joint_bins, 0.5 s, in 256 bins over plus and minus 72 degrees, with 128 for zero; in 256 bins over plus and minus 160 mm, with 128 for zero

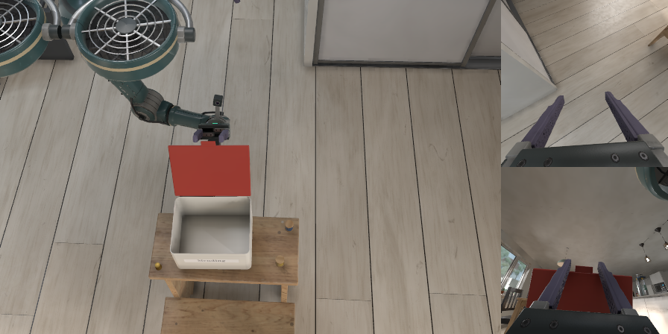R joints 13 2 16 81 -141 -75 -79, 317 -424 774, 1 -66 75, -100 -3 0, 52. L joints -14 57 15 110 -108 69 -18, 341 329 540, 46 -28 -84, -44 -89 5, 80. Torso joints 218. Camera 505 -1134 1906, -6 49 -87, 100 6 -4

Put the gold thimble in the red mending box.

125 122 125 147 125 141 111 166 128 128 128 128 128 128 128 255 128
